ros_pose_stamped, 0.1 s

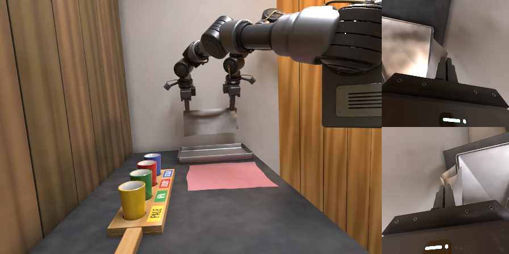R 543 -199 220, 25 -35 -90, -52 74 -43, 2. L 723 -77 219, 25 -36 -90, 51 -74 43, 2. Base. Camera 70 805 266, 58 -80 -12, -81 -58 -7
right_pose: {position: {x: 0.5435, y: -0.1990, z: 0.2201}, orientation: {x: -0.293, y: 0.930, z: -0.212, w: 0.068}}
right_gripper: {position: 0.0020}
left_pose: {position: {x: 0.7226, y: -0.0775, z: 0.2189}, orientation: {x: 0.931, y: 0.289, z: 0.067, w: 0.212}}
left_gripper: {position: 0.0021}
base: {forward: 0.0000, left: 0.0000, turn_left: 0.000}

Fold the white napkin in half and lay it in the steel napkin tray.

right_pose: {position: {x: 0.5446, y: -0.1983, z: 0.1786}, orientation: {x: -0.299, y: 0.928, z: -0.211, w: 0.070}}
right_gripper: {position: 0.0019}
left_pose: {position: {x: 0.7227, y: -0.0742, z: 0.1784}, orientation: {x: 0.929, y: 0.294, z: 0.068, w: 0.212}}
left_gripper: {position: 0.0022}
base: {forward: -0.0002, left: 0.0000, turn_left: 0.000}
